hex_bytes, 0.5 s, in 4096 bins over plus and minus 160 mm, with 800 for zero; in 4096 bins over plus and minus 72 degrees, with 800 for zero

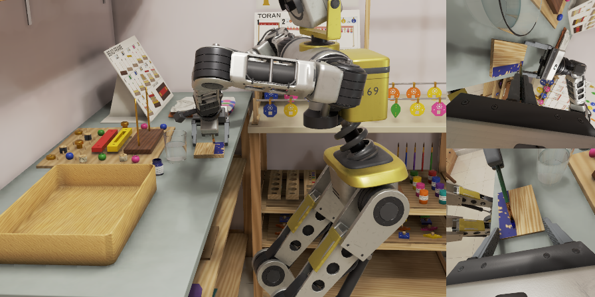R -62 574 1850, -3 67 -74, -100 0 3, 89. L -52 502 1749, 3 63 77, 2 -77 63, 5. Base. Camera 591, -1 31 95, 100 4 0

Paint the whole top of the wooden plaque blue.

8008008008008008004887FD74071E800800800FFF800800800
